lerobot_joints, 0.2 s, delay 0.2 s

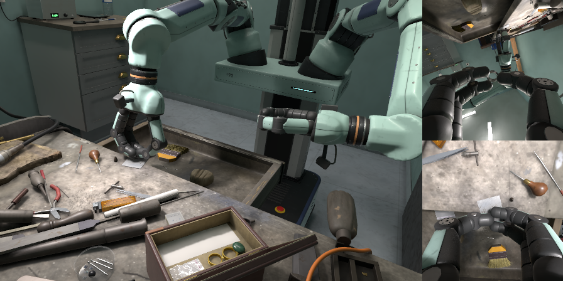R joints -22 87 -62 29 21 81 67, 847 -81 85, 18 1 -98, 0 -100 -1, 0, tips 0 -9 158, 15 5 159, -15 5 159. L joints 19 62 -6 68 36 103 87, 724 169 205, 16 -98 -8, 95 13 27, 10, tips 0 20 159, 15 -15 160, -15 -12 160. Torso joints 451. Camera 1310 372 453, -78 -43 -45, -51 86 6
{"right_j1.pos": -22.5, "right_j2.pos": 86.9, "right_j3.pos": -62.4, "right_j4.pos": 29.2, "right_j5.pos": 20.7, "right_j6.pos": 81.4, "right_j7.pos": 66.7, "right_grip.pos": 0, "right_thumb_x.pos": 0.0, "right_thumb_y.pos": -8.9, "right_thumb_z.pos": 157.6, "right_index_x.pos": 15.2, "right_index_y.pos": 4.9, "right_index_z.pos": 159.0, "right_middle_x.pos": -15.2, "right_middle_y.pos": 5.1, "right_middle_z.pos": 159.1, "left_j1.pos": 18.8, "left_j2.pos": 62.0, "left_j3.pos": -5.5, "left_j4.pos": 68.2, "left_j5.pos": 35.6, "left_j6.pos": 103.2, "left_j7.pos": 86.5, "left_grip.pos": 7, "left_thumb_x.pos": 0.0, "left_thumb_y.pos": 19.6, "left_thumb_z.pos": 158.7, "left_index_x.pos": 15.2, "left_index_y.pos": -14.5, "left_index_z.pos": 159.8, "left_middle_x.pos": -15.2, "left_middle_y.pos": -11.7, "left_middle_z.pos": 159.8, "t1.pos": 451.4}

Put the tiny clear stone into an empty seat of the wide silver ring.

{"right_j1.pos": -26.3, "right_j2.pos": 84.5, "right_j3.pos": -61.3, "right_j4.pos": 38.3, "right_j5.pos": 22.3, "right_j6.pos": 76.8, "right_j7.pos": 65.1, "right_grip.pos": 0, "right_thumb_x.pos": 0.0, "right_thumb_y.pos": -8.0, "right_thumb_z.pos": 156.9, "right_index_x.pos": 15.2, "right_index_y.pos": 4.1, "right_index_z.pos": 158.6, "right_middle_x.pos": -15.2, "right_middle_y.pos": 4.8, "right_middle_z.pos": 158.4, "left_j1.pos": 18.8, "left_j2.pos": 62.0, "left_j3.pos": -5.5, "left_j4.pos": 68.2, "left_j5.pos": 35.6, "left_j6.pos": 103.2, "left_j7.pos": 86.5, "left_grip.pos": 0, "left_thumb_x.pos": 0.0, "left_thumb_y.pos": 16.1, "left_thumb_z.pos": 156.9, "left_index_x.pos": 15.2, "left_index_y.pos": -8.8, "left_index_z.pos": 156.1, "left_middle_x.pos": -15.2, "left_middle_y.pos": -8.9, "left_middle_z.pos": 158.1, "t1.pos": 451.4}
